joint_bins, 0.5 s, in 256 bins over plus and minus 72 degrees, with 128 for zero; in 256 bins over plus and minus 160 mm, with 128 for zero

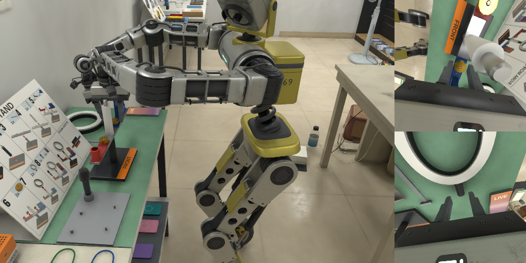R joints 95 15 -122 46 -55 84 34, 548 -176 858, -25 5 -97, -19 -98 0, 40. L joints 97 17 -95 82 97 -89 -28, 479 40 950, 0 0 -100, 100 -5 0, 33. Torso joints 376. Base. Camera 324 1006 1472, -11 -85 -52, -99 12 1

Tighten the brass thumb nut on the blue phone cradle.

127 128 128 127 128 128 128 92 128 128 127 128 128 129 189 52 131 128 128 128
